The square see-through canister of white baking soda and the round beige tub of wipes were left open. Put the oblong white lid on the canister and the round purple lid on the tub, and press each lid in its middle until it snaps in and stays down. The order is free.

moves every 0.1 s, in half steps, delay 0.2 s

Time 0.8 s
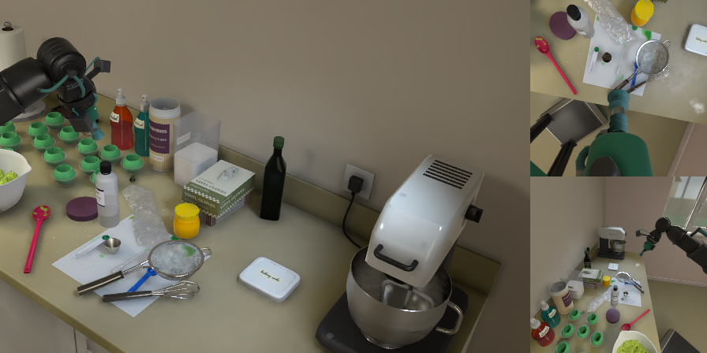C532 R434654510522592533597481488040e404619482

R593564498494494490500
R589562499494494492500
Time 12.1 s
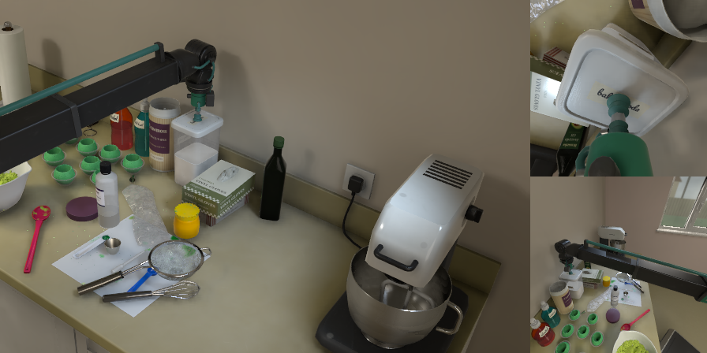C532 R472691609500600500485500599000e456645591

hold
R500498500
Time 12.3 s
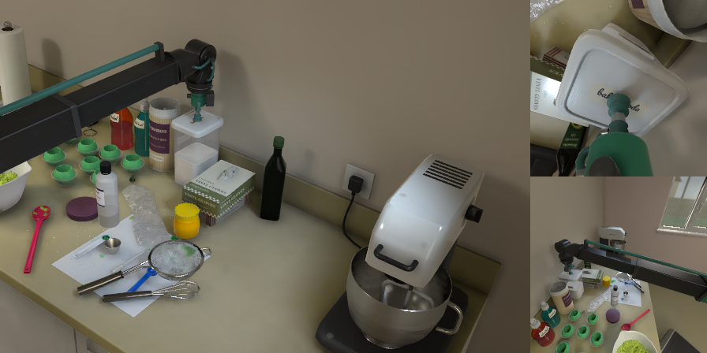C532 R472691609500600500485500599000e456645591

hold
R500504500
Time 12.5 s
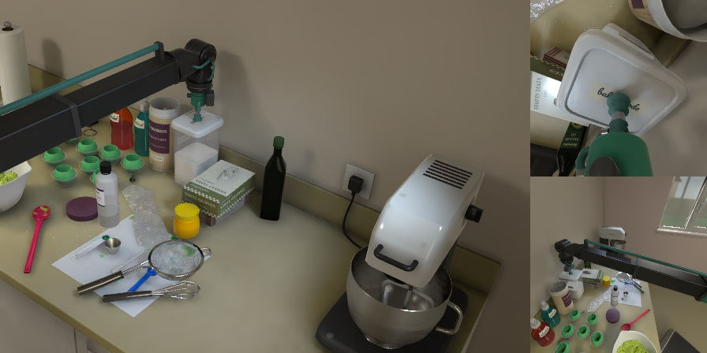C532 R472690609500600500485500599040e456644591

R500502500
R500496500
R499486498
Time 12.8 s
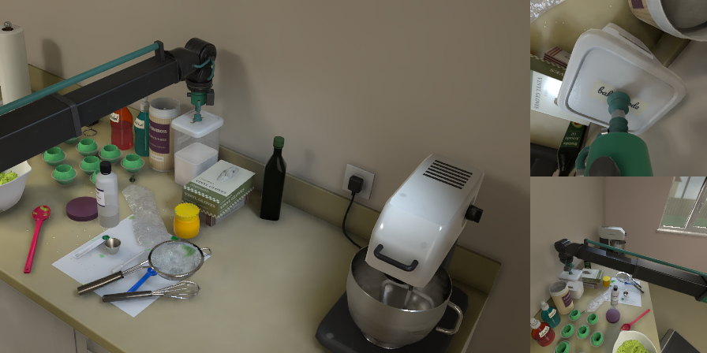C532 R472690609500600500485500599040e456644591

R487472493
R472460487503500497500
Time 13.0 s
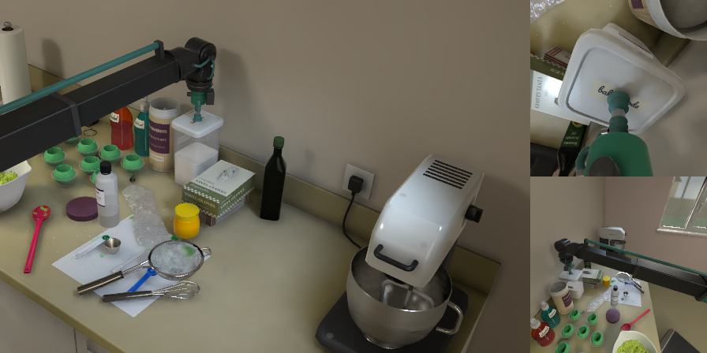C532 R472689609500600500485500599040e456643591

R448456477511498490500
R427460468518496484500
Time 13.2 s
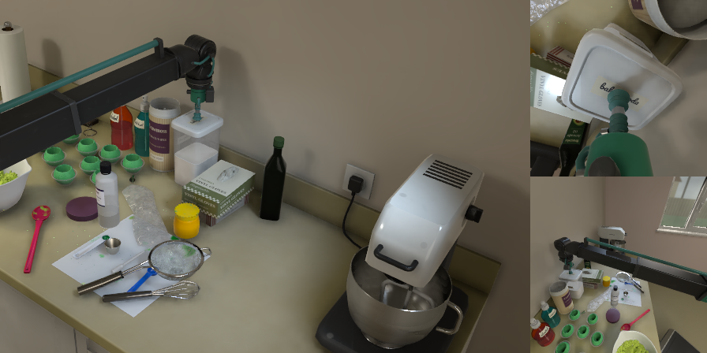C532 R470686608500600500485500599040e453639589

R417470461523496481500
R415482459528494478500
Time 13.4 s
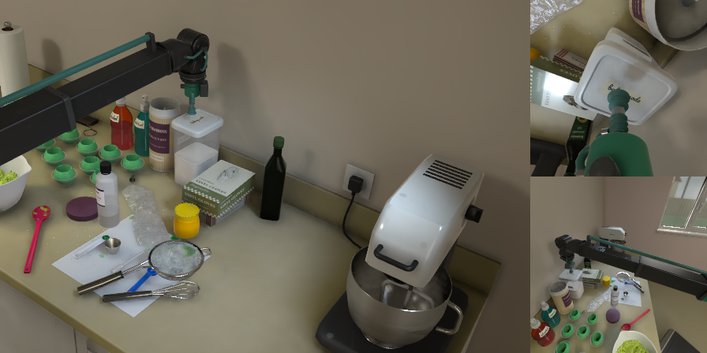C532 R464681606504600505484496599040e444636583

R415496459528492478500
R414506457528490478500
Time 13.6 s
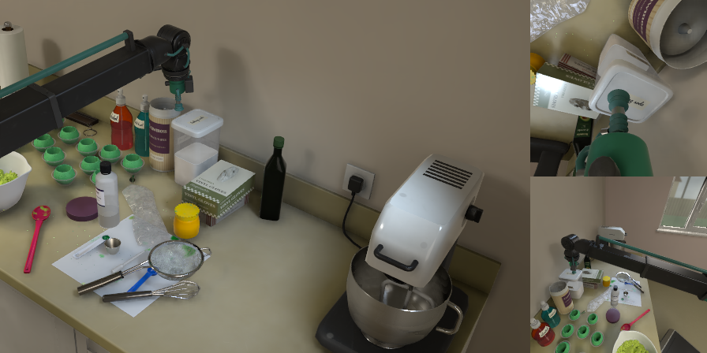C532 R455678602511598514482489598040e432635574

R414522457521490480500
R412536454516490485500
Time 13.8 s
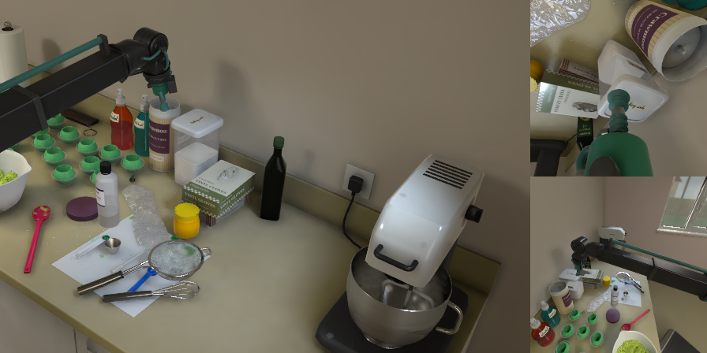C532 R446678598519595524477480595040e419637564

R413552452508490492500
R420560450500490498500
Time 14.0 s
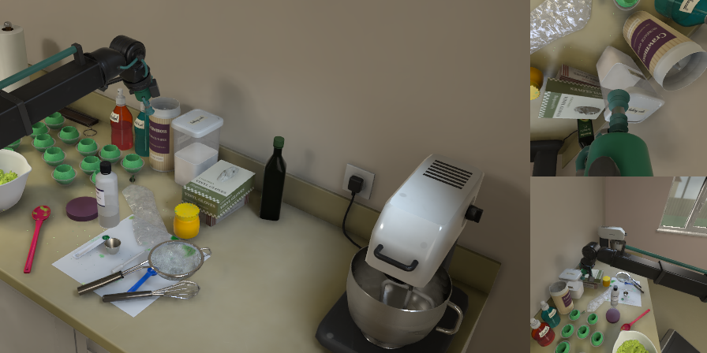C532 R437681593524592532472475593040e408642556

R429568454488490505500
R435572453481488510500
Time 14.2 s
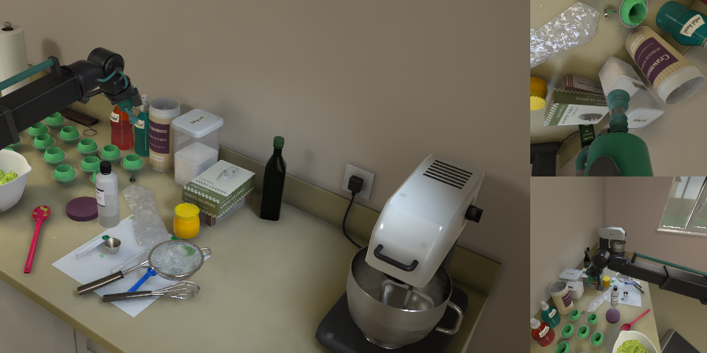C532 R428686588525590535469474591040e400648550

R443572455476490515500
R451568455471492518500
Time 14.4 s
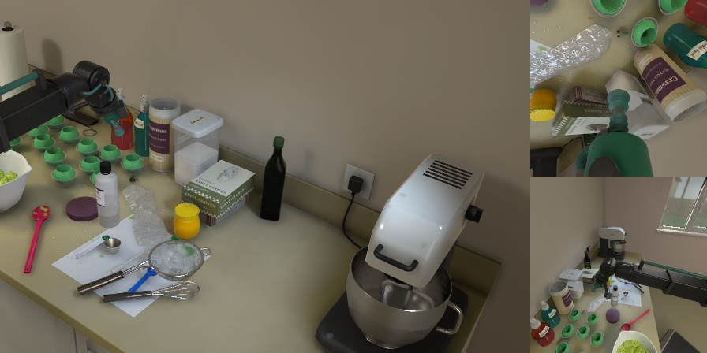C532 R421694583522593531466478591040e395653547

R455568456469492519500
R457570455471492520500
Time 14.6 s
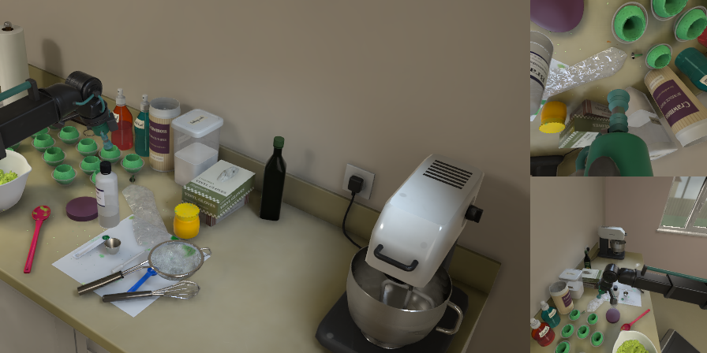C532 R415701578516596523463484592040e393658547

R461570449473494518500
R467564451478496513500
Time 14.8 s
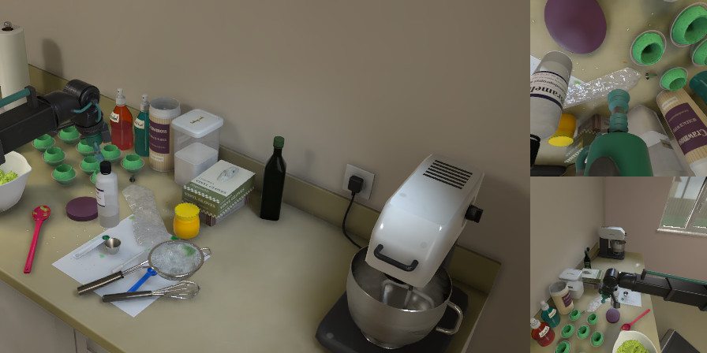C532 R411708574509599513461491592040e392663547

R476548461488498507500
R486532474495500503500
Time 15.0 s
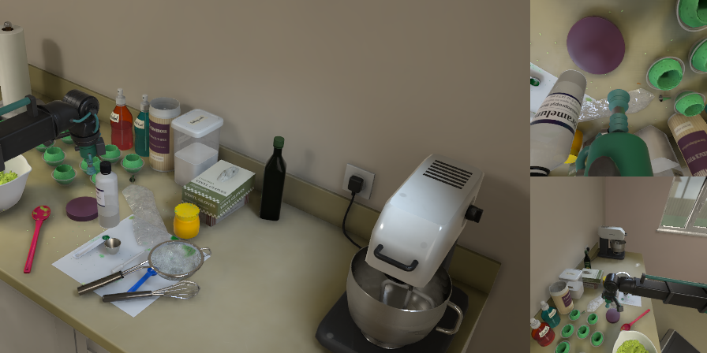C532 R407716568503600504460497592040e391669545

R493514486
hold
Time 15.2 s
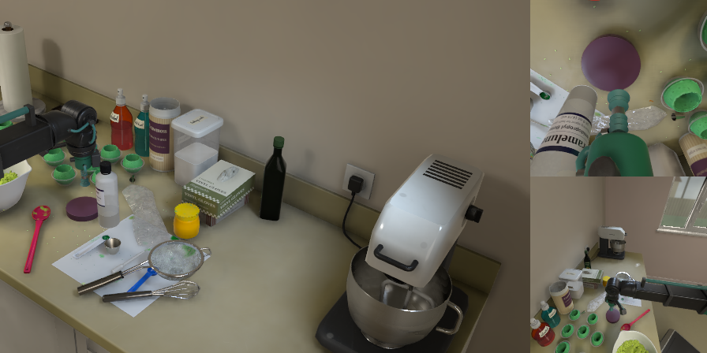C532 R404720565500600501460500591040e390672543

R500500500
hold
